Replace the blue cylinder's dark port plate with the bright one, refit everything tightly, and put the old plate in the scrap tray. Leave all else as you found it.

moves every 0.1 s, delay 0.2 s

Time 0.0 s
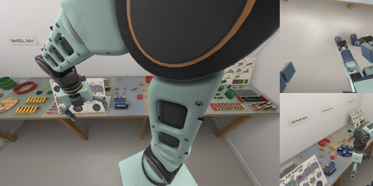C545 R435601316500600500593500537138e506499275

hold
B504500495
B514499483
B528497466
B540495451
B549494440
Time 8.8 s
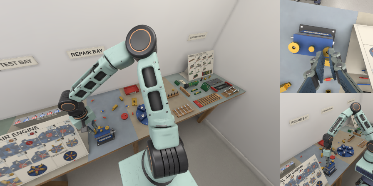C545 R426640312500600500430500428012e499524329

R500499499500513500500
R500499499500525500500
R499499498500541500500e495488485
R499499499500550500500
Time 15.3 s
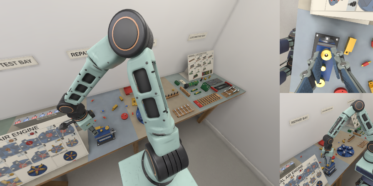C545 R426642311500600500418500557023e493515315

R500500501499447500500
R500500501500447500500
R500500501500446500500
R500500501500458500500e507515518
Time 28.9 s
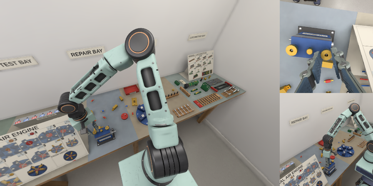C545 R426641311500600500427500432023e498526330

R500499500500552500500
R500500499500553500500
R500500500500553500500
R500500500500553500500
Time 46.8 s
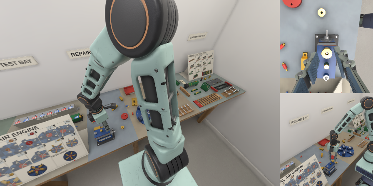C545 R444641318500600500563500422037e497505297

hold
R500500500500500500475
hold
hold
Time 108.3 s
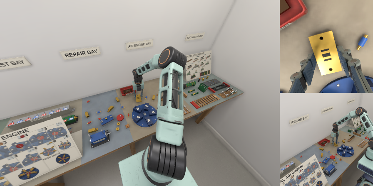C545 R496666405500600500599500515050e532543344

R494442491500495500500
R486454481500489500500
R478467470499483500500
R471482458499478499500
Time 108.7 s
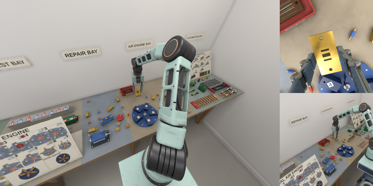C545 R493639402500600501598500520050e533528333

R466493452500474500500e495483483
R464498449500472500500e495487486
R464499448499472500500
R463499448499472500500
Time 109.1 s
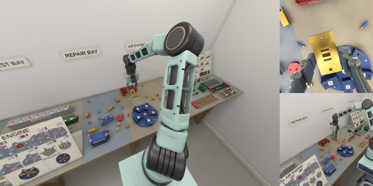C545 R482633386500600501587500548050e531521326

R463499447499472500500
R463499448499472500500
R463499448499471500500e488497498
R463499448499471501500
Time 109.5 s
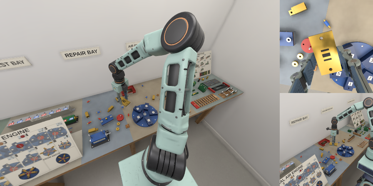C545 R465633364501600501559499581050e526516321

R463499448499472501500
R463499447500472500500
R462499447500472500500e476505505
R463499449499472501500
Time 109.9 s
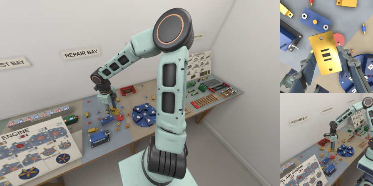C545 R448633342500600500520500598050e518515320

R466500451499473501500
R473503461499479500500
R480507471499485500500
R489513485499491501500
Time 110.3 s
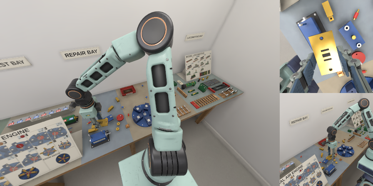C545 R430633317500600501473499596050e503518322

R496515494
R499509498
R500502500500500500500
hold
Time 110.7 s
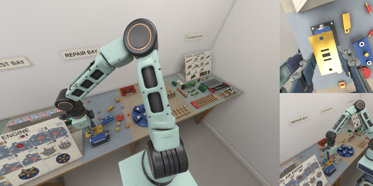C545 R426638311500600500462500593050e498520324

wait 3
R500500501
R500501501
R500503500
R500504500
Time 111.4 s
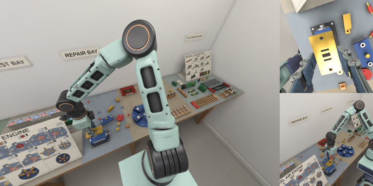C545 R426639312500600500462500593050e498521325

R500504500
R500504500
R500505500
R500505500
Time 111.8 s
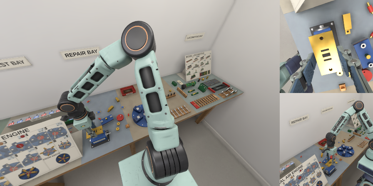C545 R426641311500600500462500593050e497522325

R500504500
R500504500e498504504
R500504500
R500504500
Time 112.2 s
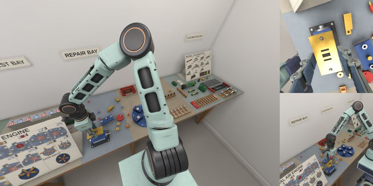C545 R426643311500600500463500593050e496522326

R500504500
R500505500
R500505500
R500504500
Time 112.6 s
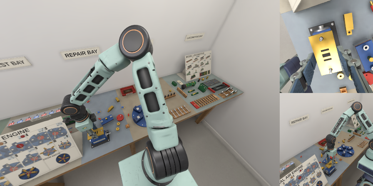C545 R426646311500600500462500593050e494524327

R500504500
R500504500
R500504500
R500504500
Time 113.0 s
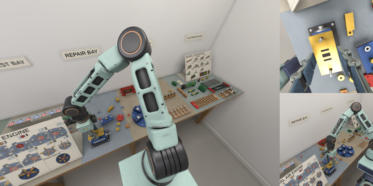C545 R426648311500600500462500593050e494525328

R500504500
R500504500
R500505500
R500505500
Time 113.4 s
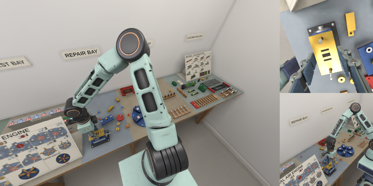C545 R426651311500600500462500593050e492526328

R500504500
R500504500
R500504500
R500504500
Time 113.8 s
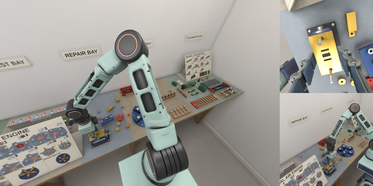C545 R426653311500600500462500593050e491527329

R500504500
R500504500
hold
hold
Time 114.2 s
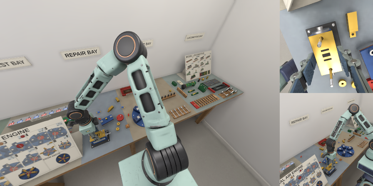C545 R426655311500600500462500593050e490528329

R500501500500500500516
hold
hold
hold
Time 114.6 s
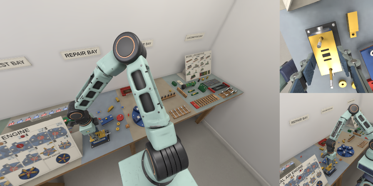C545 R426656311500600500462500593055e489528329

R500499500
R500492500
R501482501
R503467502e520485493
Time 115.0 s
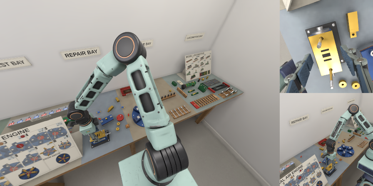C545 R426655311500600500462500593066e490528329

R507457503e528481490
R517459508e535479488
R528468513500500500476e540481488
R541481520e545485489
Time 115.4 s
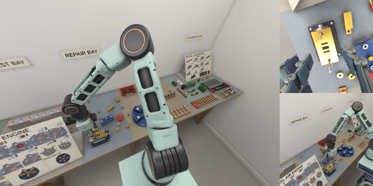C545 R428640313500600500462500593066e502520324

R551491525e550488489
R556498527e551492488
R555501527500500499500e547496488
R552506526e542500490
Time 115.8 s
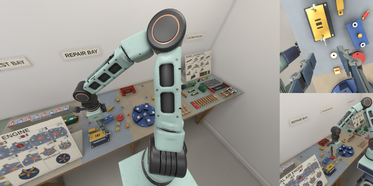C545 R447633321499600500463500593042e523514319

R547513523
R535525517
R523537512
R510547506e487517527
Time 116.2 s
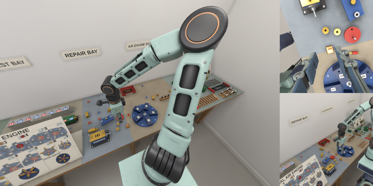C545 R468637331499600500463500593042e538515316

R504550502e479521532
R500538500
R500524500
R500511500
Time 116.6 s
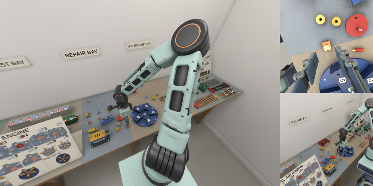C545 R473657333500600499462501593042e532523328

hold
hold
hold
R500505500
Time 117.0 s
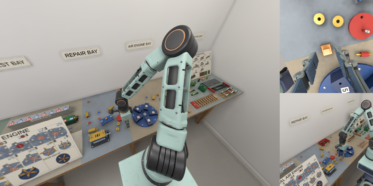C545 R473661333500600500462500593042e530524330

R500511500
R500515500
R500515501
R500513500
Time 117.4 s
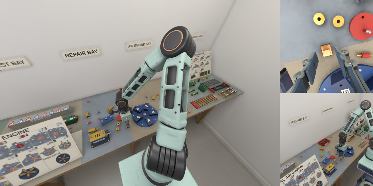C545 R473664333500600500462500593042e528527333

R500508500
R500504500
hold
hold
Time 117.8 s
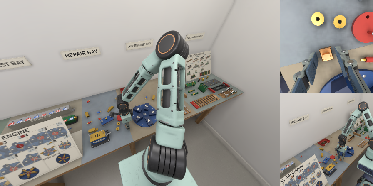C545 R473669334500600500462500593042e526529335

R500500500500500500478
hold
hold
hold
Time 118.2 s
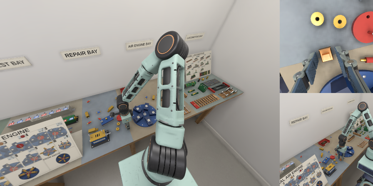C545 R473669334500600500462500593040e526529335

hold
hold
R500500500500500500491
hold
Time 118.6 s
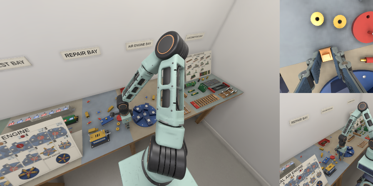C545 R473670334500600500462500593026e525529335

hold
hold
hold
R500491500
R500480500e512489488
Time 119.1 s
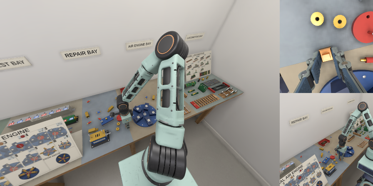C545 R473670334500600500462500593026e525529335

R501464500e519480478
R500451500e523474468
R497444498e522474464
R491444495e518478466
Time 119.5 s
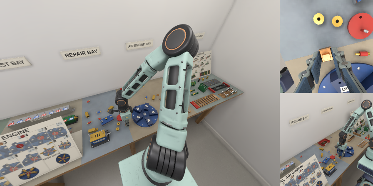C545 R473655334500600501463500593026e532521325

R481454490
R469466485
R456480480
R447491475
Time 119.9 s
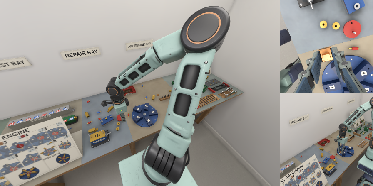C545 R465635330500600501463500593026e534513314

R443497472e453505513
R445500472e453509514
R450506475
R455514478
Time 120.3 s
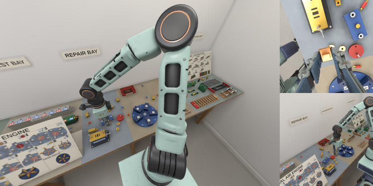C545 R442632319501600500463500593026e514514320

R466527483
R479537490500499501500
R490535496
R497528499e487514510
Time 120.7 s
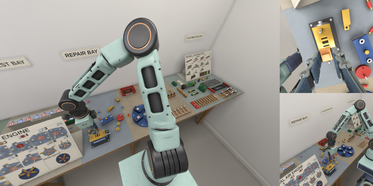C545 R426644312501600500462500593026e495522325

R501520499
R501513500
R500505500
R500501500500500500516
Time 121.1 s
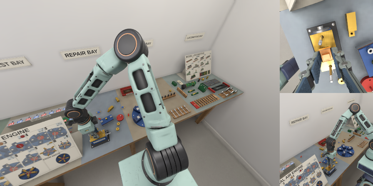C545 R426653311500600500462500592026e490526328

hold
hold
hold
hold
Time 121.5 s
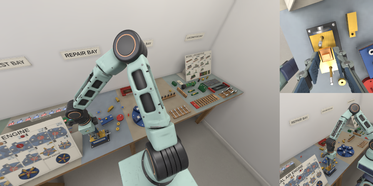C545 R426653311500600500462500592039e490527328

hold
R500492500
R500482501
R501469504
R502460510500498500500
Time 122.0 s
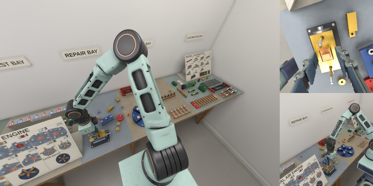C545 R426651311500600500462500592042e492525327

R504463521500496500500e527491499
R505473533500495500524
R507486547499493500500
R508497555499491500500
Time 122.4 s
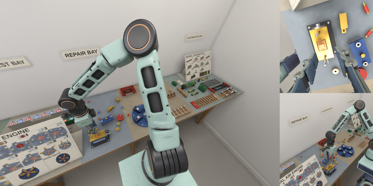C545 R427636318500600501458499591042e503520326

R508510552500491500500
R506522540501493500500
R504534525501496499500e497522520
R502542514501498500500
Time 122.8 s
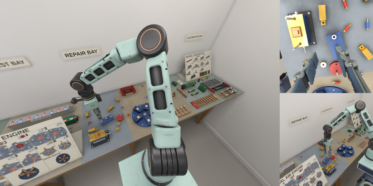C545 R431636339500600499448500585045e508527333

R500535506
R500523501
R500511499
hold
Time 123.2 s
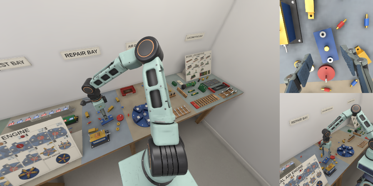C545 R432652345500600500445500584066e505535340

hold
hold
R500506501
R500513501
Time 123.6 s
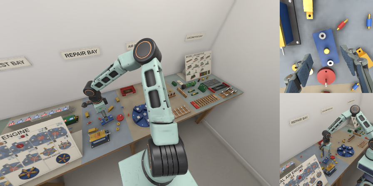C545 R432653345500600500445500584066e505535340

R500521500
R499525500
R500525500e492516508
R500521500
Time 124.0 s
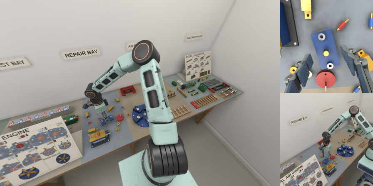C545 R432660345500600500445500584066e502540342

R501516500
R500509500
R500504500
R500501500
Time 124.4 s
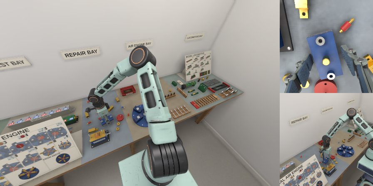C545 R432668345500600500445500584066e500544344

hold
R500500500500500500472
hold
hold
hold
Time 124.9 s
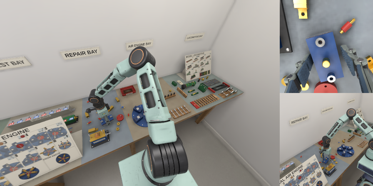C545 R432669345500600500445500584066e500544344

hold
hold
hold
hold
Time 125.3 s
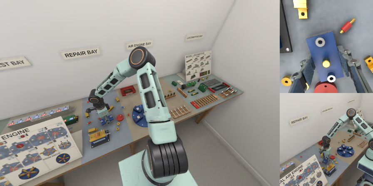C545 R432669345500600500445500584050e500544344

R500496500
R500492500
R499483500
R500475499
R500464500
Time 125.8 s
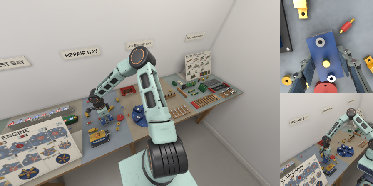C545 R432667345500600500445500584049e501542343

R500457500e513481490
R500455498e513482489
R500455497
R499461492500502500500
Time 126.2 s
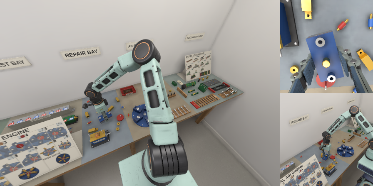C545 R432654345500600500445500584049e505536340

R498468486
R497476480500503499500
R496481474500504499500
R494487466500506500500
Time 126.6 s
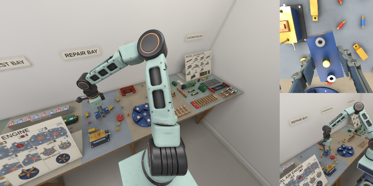C545 R431638342500600500447500585049e509527333

R494492461500507500500e492489487
R495496459499506500500e490491488
R495498463499506500500e489492488
R496500469500505500500
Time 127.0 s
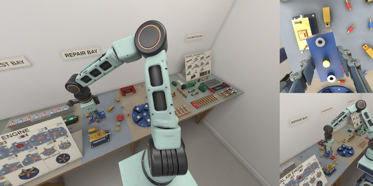C545 R428632325500600501455500589049e505520326

R497503477500504500500
R497508485
R499511491499502500500
R500510496
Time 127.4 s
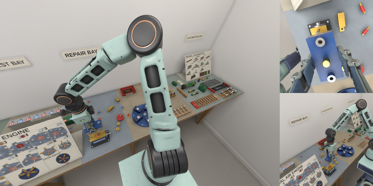C545 R426633313500600501462500592049e500518322

R500507499
hold
hold
R500498500
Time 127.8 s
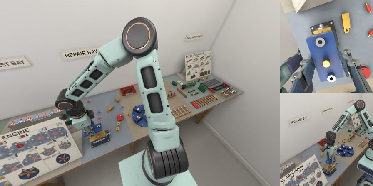C545 R426638312501600500463500593049e498519323

hold
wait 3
R500499500
R501501500
R501503500
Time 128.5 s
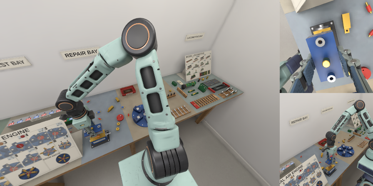C545 R426638312500600500463500593049e498520323

R500504499
R500504499
R501504500
R501503500
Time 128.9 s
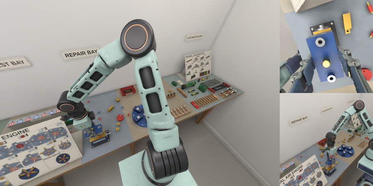C545 R426640311500600500463500593049e497520324

R500503500
R500503500
R500504500
R500504500
